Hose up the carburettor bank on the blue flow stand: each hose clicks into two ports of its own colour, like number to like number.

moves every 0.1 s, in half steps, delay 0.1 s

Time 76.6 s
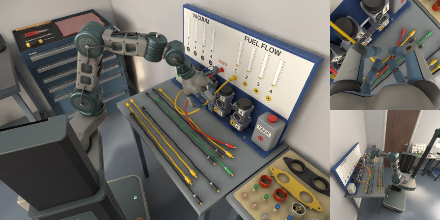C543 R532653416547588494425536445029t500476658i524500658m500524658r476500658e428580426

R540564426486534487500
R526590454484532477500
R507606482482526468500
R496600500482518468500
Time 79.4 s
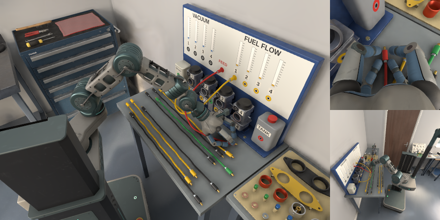C543 R553692398567569473428551453028t500475658i525500658m500521656r478500656e456600424

Rm500505502r495500502
Rt500506500i495500500m500499502r501500502
hold
Rt500506500i495500500m500498502r502500502
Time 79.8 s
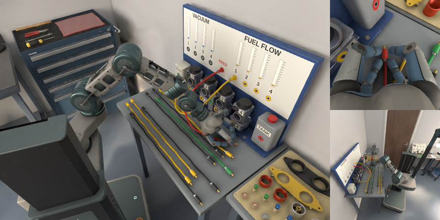C543 R553692398567569473428551453023t500478658i524500658m500520656r480500656e456600424

Rt500506500i494500500m500497501r503500501
Rt500506500i494500500m500497501r503500501
Rt500506500i494500500m500496501r504500501
Rt500506499i494500499m500495500r504500500
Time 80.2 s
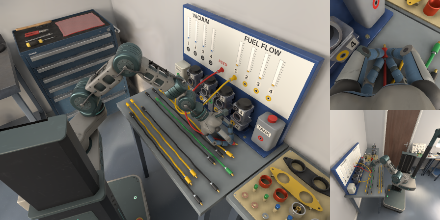C543 R553692399567569473428551453011t500486658i516500658m500516658r484500658e456600424

Rt500506500i494500500m500500499r501500500
Rt500506500i495500500m500500499
Rt500506500i495500500
Rt500507499i493500499
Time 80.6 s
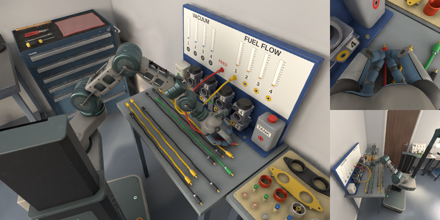C543 R553693399567569473428551453006t500491659i513500659m500516658r484500658e456600424

Rt500503499i492500499
Ri491500498
Ri490500498
Rt500511495i487500493m500491496r509500496
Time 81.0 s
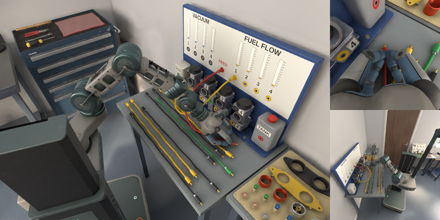C543 R553693399567569473428551453006t500491660i511500661m500516658r484500658e456600424

Ri487500492
hold
hold
hold
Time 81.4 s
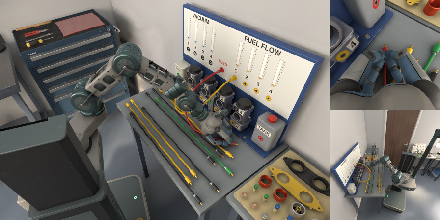C543 R553693399567569473428551453005t500492660i511500660m500515658r485500658e456600424

R499478498
R502454495501496502500
R507444482502484504500
R512452462501470508500
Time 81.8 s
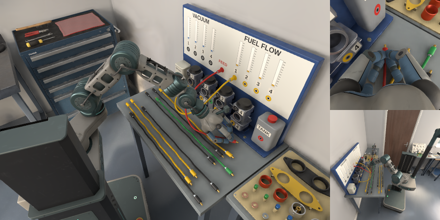C543 R553687398567570475429550451005t500492660i511500660m500516658r484500658e454598423

R520464446503456507500
R524472438502446506500
R524476433503442501500
R524478438503440497500
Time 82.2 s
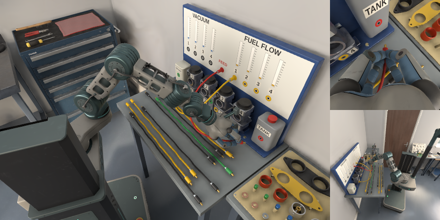C543 R557680388568573497445547431004t500492660i511500660m500516658r484500658e454593409

R525484446503440492500
R528492458503442488500
R530504479507446486500
R532512499507452486500
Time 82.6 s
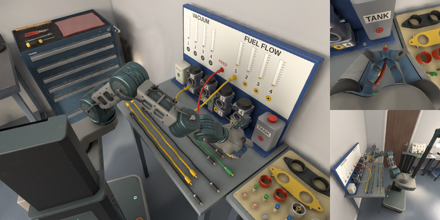C543 R563677379567569526480551416004t500492660i511500660m500516658r485500658e462598388

R537516515506468489500
R535514522503482492500
R522506517
hold
